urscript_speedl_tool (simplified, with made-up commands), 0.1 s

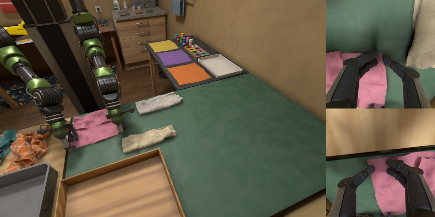R -445 583 383, 0 100 1, -32 -1 95, 25, tips 0 -22 145, 12 21 146, -12 21 146. L -229 583 456, -1 100 5, 29 5 -96, 11, tips 0 15 145, 12 -13 147, -12 -13 147. Base. Camera 600, -3 70 72, 100 4 0

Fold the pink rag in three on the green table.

right: speedl(in_tool([0.000, 0.000, 0.000, 0.00, 0.00, 0.00]), a=5)
right: rq_move(213)
right: set_thumb([0.000, -0.049, 0.000])
right: set_index([0.000, 0.000, 0.000])
right: set_middle([0.000, 0.000, 0.000])
left: speedl(in_tool([0.000, 0.000, 0.000, 0.00, 0.00, 0.00]), a=5)
left: rq_move(252)
left: set_thumb([0.000, -0.013, 0.000])
left: set_index([0.000, 0.015, 0.000])
left: set_middle([0.000, 0.015, 0.000])
set_base([0.000, 0.000, 0.00])
